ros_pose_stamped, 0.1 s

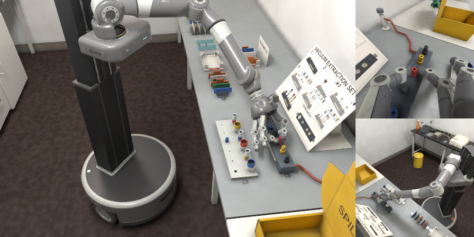R 837 59 79, 72 -40 -56, -47 -88 2, 11, tips 0 -19 175, 30 95 176, 0 15 177, -30 95 176. Base. Camera 1005 -917 1006, -42 62 -67, 84 54 -3
pose: {position: {x: 0.8373, y: 0.0585, z: 0.0794}, orientation: {x: 0.859, y: -0.210, z: 0.450, w: 0.124}}
gripper: {position: 0.0108}
thumb: {thumb_x: 0.0000, thumb_y: -0.0189, thumb_z: 0.1751}
index: {index_x: 0.0303, index_y: 0.0948, index_z: 0.1758}
middle: {middle_x: 0.0000, middle_y: 0.0152, middle_z: 0.1775}
ring: {ring_x: -0.0303, ring_y: 0.0945, ring_z: 0.1759}
base: {forward: 0.0000, left: 0.0000, turn_left: 0.000}

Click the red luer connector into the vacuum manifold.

pose: {position: {x: 0.8373, y: 0.0586, z: 0.0793}, orientation: {x: 0.859, y: -0.210, z: 0.449, w: 0.124}}
gripper: {position: 0.0200}
thumb: {thumb_x: 0.0000, thumb_y: -0.0244, thumb_z: 0.1751}
index: {index_x: 0.0303, index_y: 0.1048, index_z: 0.1703}
middle: {middle_x: 0.0000, middle_y: 0.0212, middle_z: 0.1775}
ring: {ring_x: -0.0303, ring_y: 0.1050, ring_z: 0.1704}
base: {forward: 0.0001, left: 0.0000, turn_left: 0.000}
